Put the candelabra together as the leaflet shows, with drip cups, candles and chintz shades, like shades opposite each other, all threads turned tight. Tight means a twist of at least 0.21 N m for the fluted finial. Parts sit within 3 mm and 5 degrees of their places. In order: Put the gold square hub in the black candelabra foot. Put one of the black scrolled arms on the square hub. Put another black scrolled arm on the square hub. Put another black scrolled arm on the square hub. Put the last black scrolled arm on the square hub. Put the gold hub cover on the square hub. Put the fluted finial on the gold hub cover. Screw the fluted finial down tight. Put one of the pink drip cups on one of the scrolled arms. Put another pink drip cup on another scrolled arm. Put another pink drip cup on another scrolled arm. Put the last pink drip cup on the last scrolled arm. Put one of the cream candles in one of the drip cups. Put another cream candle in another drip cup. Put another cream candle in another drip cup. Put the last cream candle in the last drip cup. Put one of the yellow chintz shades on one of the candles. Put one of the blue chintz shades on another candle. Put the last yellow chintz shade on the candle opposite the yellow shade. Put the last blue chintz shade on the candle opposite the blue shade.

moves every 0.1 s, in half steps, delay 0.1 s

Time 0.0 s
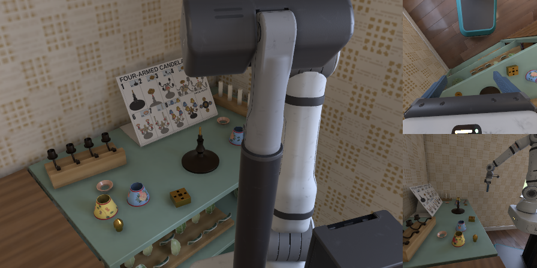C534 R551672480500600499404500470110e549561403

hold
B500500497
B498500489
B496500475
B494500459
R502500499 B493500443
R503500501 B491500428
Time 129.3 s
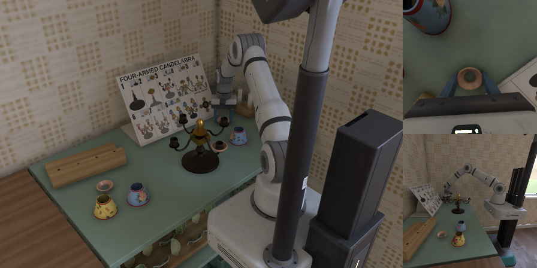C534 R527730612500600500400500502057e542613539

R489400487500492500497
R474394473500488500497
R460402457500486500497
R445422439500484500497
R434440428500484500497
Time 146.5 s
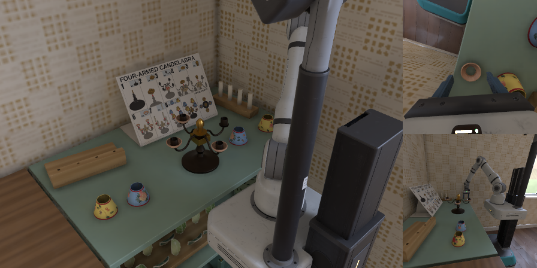C534 R594722577501600499409501542078e578590522

R498534505
R498550505501502502500
R499550504
R500534500
R500516500
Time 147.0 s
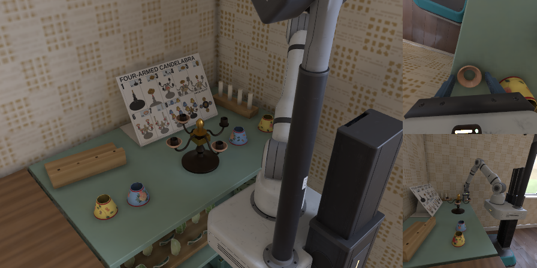C534 R593732578500600500410500543071e580596527

R500504500
hold
R499498498500500500483
hold
R500500500
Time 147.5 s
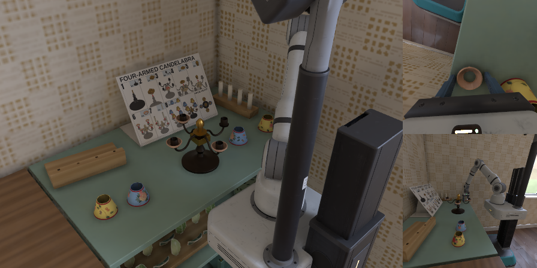C534 R593732578500600500410500543059e580596527

hold
hold
hold
R495488498
R486468496500498500500
R463444490500494500500
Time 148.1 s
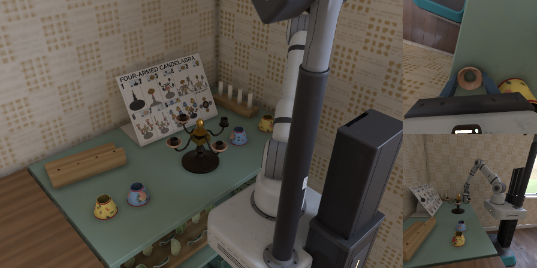C534 R593731578500600500410500543057e580596527

R437432482500488500500
R416426476500482500500
R407428475500478500500
R402428475501474502500
R402430473499472503500
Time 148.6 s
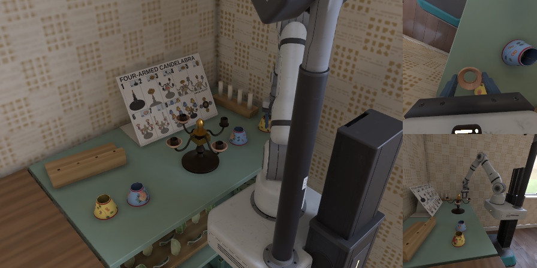C534 R573712572500600500404500528057e566581514

R402430473498472501500
R404432474498472501500
R402430475500472500500
R403430472501472502500
R402430473500472500500
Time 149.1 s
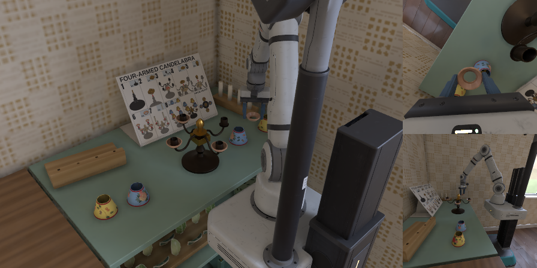C534 R551697566500600500400500507057e557573502

R402432473498472501500
R404450474498476501500
R409480475499482503500
R428512483501488502500
R459532491
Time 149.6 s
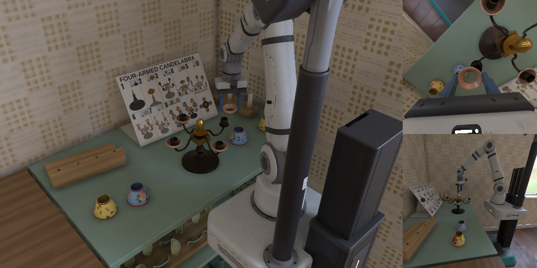C534 R526686559500600500401500486057e548568490

R488530496500498500500
R500516500
hold
hold
hold
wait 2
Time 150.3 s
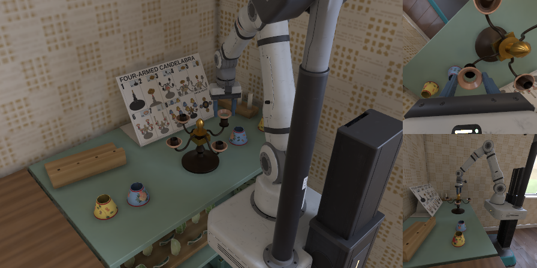C534 R524690558500600500401500485057e546569492

R499502496
R500506494
R501510496
R499512498
R500512500
R500512500
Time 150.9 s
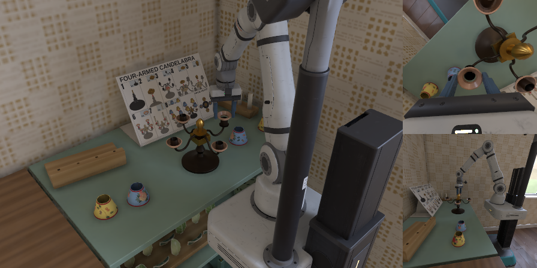C534 R524692557500600500401500485057e546569493

R502510499
R500510500
R500510500
R500512500
R499512498
